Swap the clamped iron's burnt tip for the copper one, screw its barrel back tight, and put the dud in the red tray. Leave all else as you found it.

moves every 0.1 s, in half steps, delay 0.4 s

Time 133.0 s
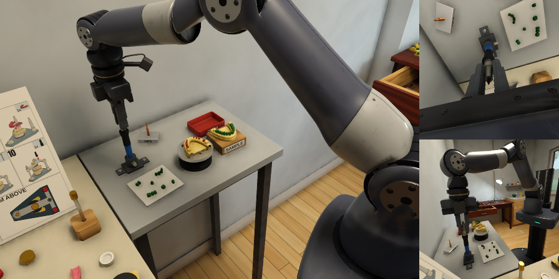C537 R440616423500600500556500417015e507532379

R503444499500538500500
R503442499500536500500
R502446501500536500500
R505456503500538500500
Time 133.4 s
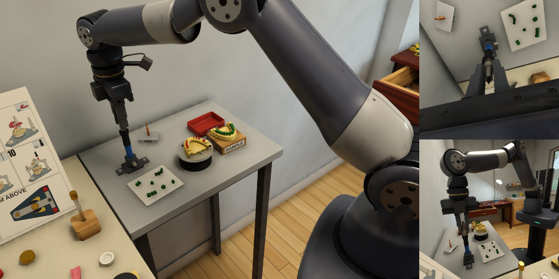C537 R440615423500600499553499415015e508531379

R520474513500538500500
R535492524500538500500
R551516535500538500500
R562536541500538500500
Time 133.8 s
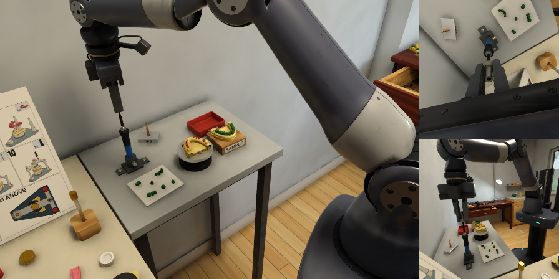C537 R440602423500600500524500403015e510528377

R564556542500536500500
R557568538500536500500
R546576532500536500500
R538582526500538500500
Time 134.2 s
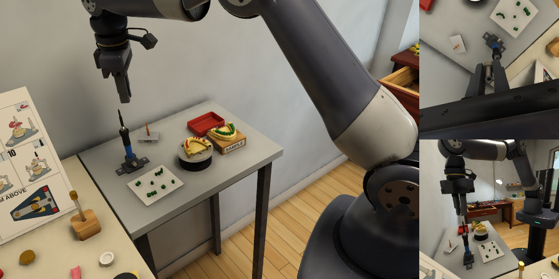C537 R446601428500600500499500400015e514526379

R532590520501538498500
R524590514502536501500
R517592510502536501500
R512588507500538500500
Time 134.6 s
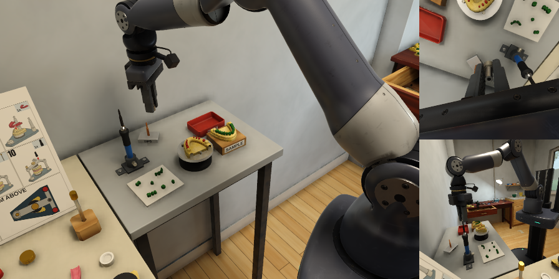C537 R458616436500600499471500404015e517526384

R505570503500538500500
R504552500500538500500
R503534499502536501500
R501524498502534501500
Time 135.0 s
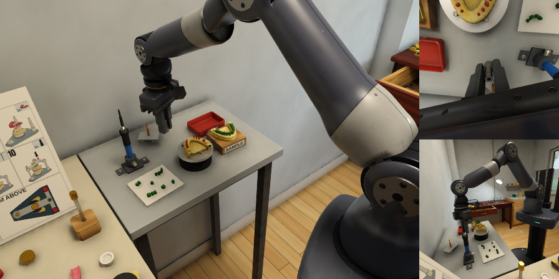C537 R464636440501600500446500416015e515533390

R501510498500522500500
hold
hold
R503500499500500500510
